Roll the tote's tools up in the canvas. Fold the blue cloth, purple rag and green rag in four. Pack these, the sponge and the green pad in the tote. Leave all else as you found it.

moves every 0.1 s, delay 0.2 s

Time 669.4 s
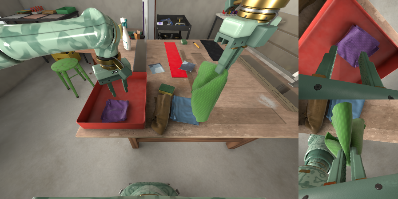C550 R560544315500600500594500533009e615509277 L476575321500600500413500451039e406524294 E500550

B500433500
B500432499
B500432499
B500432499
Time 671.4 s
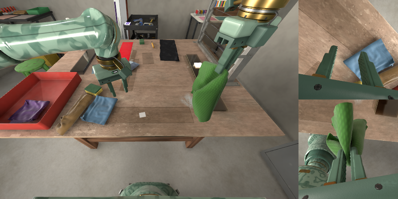C550 R560544315500600500594500533009e617509277 L475575321500600500413500451039e407524294 E500550

B500490500
B500495500
hold
hold
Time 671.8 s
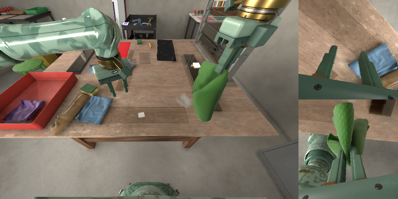C550 R560544315500600500594500533009e618509277 L475575321500600500413500451039e408524294 E500550

hold
hold
hold
hold
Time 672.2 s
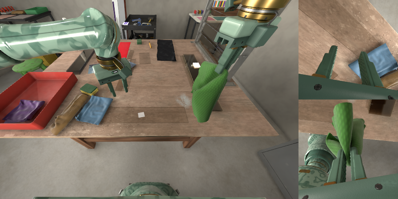C550 R560544315500600500594500533009e619509277 L475575321500600500413500451039e409524294 E500550

hold
hold
hold
hold
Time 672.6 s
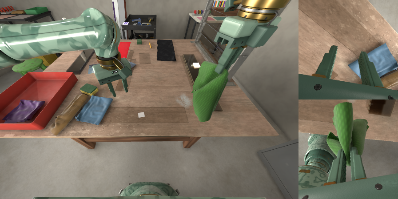C550 R560544315500600500594500533009e619509277 L475575321500600500413500451039e409524294 E500550

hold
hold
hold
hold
